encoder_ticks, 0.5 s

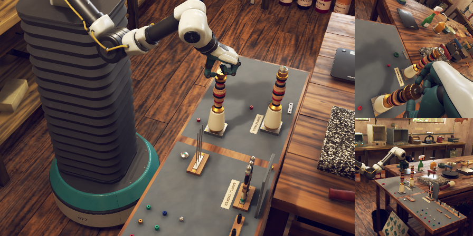R joints 44 14 85 33 -98 -28, 599 -265 1088, 0 -1 -100, 82 58 -1, 20, tips 17 23 107, 17 72 108, 7 44 74, -10 40 64, -22 39 59. Torso joints 451. Base. Camera 777 -1330 1895, -21 71 -67, 96 29 1
2553,2203,3012,2425,936,1725,20,17,23,107,17,72,108,7,44,74,-10,40,64,-22,39,59,451,0,0,2048

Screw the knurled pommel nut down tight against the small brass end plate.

2635,2229,2870,2570,866,1476,15,17,26,106,18,65,106,7,44,74,-10,40,65,-22,39,60,451,0,0,2048
